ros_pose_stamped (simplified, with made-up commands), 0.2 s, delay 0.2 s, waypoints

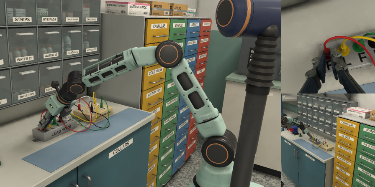R 706 200 948, 65 4 -76, 7 -100 0, 11. Base. Camera -214 887 1431, 52 -80 -29, -83 -56 6
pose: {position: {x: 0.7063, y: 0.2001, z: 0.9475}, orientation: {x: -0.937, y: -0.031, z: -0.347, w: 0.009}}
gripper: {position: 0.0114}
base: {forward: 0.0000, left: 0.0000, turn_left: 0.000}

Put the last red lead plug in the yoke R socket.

pose: {position: {x: 0.6993, y: 0.2015, z: 0.9575}, orientation: {x: -0.936, y: -0.031, z: -0.351, w: 0.010}}
gripper: {position: 0.0220}
base: {forward: -0.0005, left: -0.0002, turn_left: 0.000}
